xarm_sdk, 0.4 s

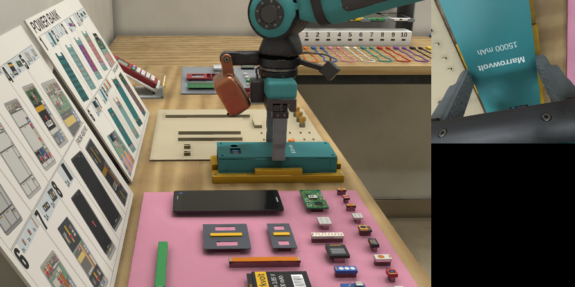R 700 -203 871, 0 0 -100, -22 97 0, 77. Camera 605 818 1208, 18 -93 -31, -98 -19 1
arm.set_servo_cartesian([700.3, -203.1, 870.9, -179.9, 0.0, -167.0])
arm.set_gripper_position(595)

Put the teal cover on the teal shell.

arm.set_servo_cartesian([700.1, -202.7, 870.3, -180.0, -0.1, -167.0])
arm.set_gripper_position(711)
